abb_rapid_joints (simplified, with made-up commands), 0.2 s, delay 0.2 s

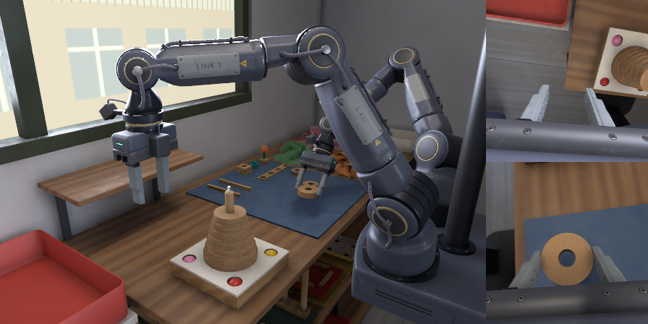R joints 30 37 36 116 -12 32 102, 410 -91 101, 2 57 -82, 100 -4 0, 69. L joints -6 31 -65 62 15 88 133, 433 521 309, -1 0 -100, 4 -100 0, 50. Torso joints 496. Base. Camera -85 923 591, 57 -75 -34, -80 -60 0
T_ROB_R: MoveAbsJ [30.4,37.2,36.2,116.2,-12.2,31.7,102.2], v10, fine, tool0;
T_ROB_R: g_MoveTo 68.6;
T_ROB_L: MoveAbsJ [-6.4,30.6,-65.3,61.7,15.1,87.9,132.6], v10, fine, tool0;
T_ROB_L: g_MoveTo 49.8;
Set_torso [496.2];
Set_base [0.0,0.0,0.0];

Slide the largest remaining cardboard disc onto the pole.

T_ROB_R: MoveAbsJ [12.8,35.8,35.7,112.3,-11.7,32.2,118.3], v400, fine, tool0;
T_ROB_R: g_MoveTo 67.2;
T_ROB_L: MoveAbsJ [-6.4,30.6,-65.3,61.8,15.2,87.7,132.6], v10, fine, tool0;
Set_torso [497.4];
